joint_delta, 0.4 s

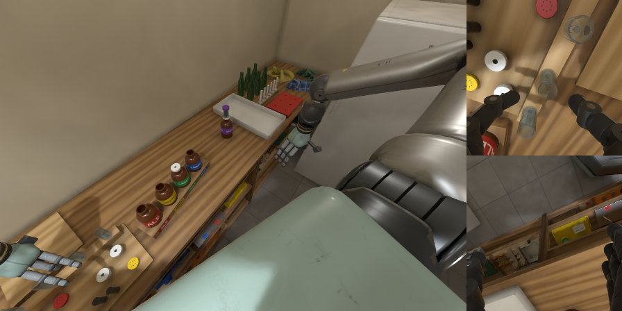R joints -14 111 -14 117 -57 5 29, 360 -503 1097, 0 -1 -100, 0 100 -1, 126, tips 0 -75 145, 23 74 147, 0 74 147, -23 74 147. L joints 102 67 -126 100 -65 0 -18, 465 440 1039, 0 0 -100, 76 65 0, 53, tips 0 36 145, 23 -103 129, 0 -35 146, -23 -100 131. Torso joints 940. Base. Camera 118 -40 1659, 52 -32 -79, -52 -85 0

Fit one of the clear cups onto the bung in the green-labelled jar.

R499500502499500500500500 L472590512416505512341500t500500500i500500500m500500500r500497497 B500500500
